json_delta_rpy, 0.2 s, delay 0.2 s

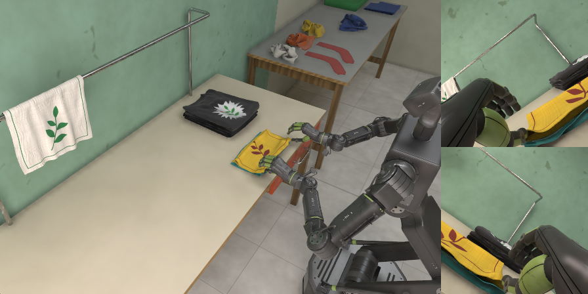R 544 -134 859, 81 9 -58, 58 7 81, 29, tips 15 25 124, 21 69 125, 4 68 125, -12 69 122, -27 71 110. L 546 143 860, 82 -8 -57, -57 5 -82, 29, tips 15 -25 124, 21 -68 125, 4 -68 125, -12 -68 121, -27 -71 110. Base. Camera 74 1301 1968, 41 -66 -63, -84 -55 3

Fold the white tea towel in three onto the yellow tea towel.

{"right": {"position": {"x": -8.6, "y": 0.5, "z": 13.2}, "rotation": {"roll": 0.5, "pitch": -0.5, "yaw": 0.1}}, "left": {"position": {"x": -7.8, "y": -0.5, "z": 13.4}, "rotation": {"roll": -0.1, "pitch": -0.8, "yaw": 0.0}}}
